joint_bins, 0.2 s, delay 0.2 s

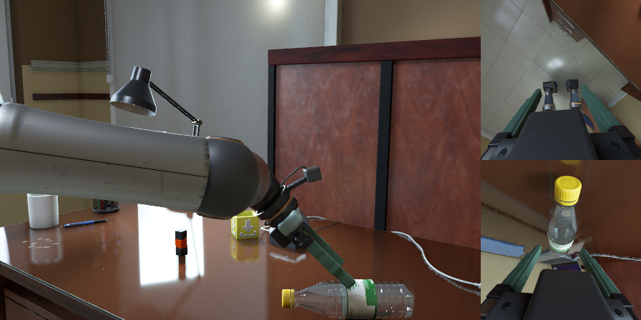R joints 30 78 -37 74 36 -82 -84, 354 -740 833, -9 -70 -70, 99 -13 0, 80. L joints 114 1 -75 68 -72 112 -107, 410 -25 1110, 0 0 -100, 0 -100 0, 80. Torso joints 274. Camera -397 -487 1138, 98 -11 -15, -11 -99 0

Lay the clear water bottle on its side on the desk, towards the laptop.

133 131 131 137 129 116 126 255 128 128 128 128 128 128 128 255 128
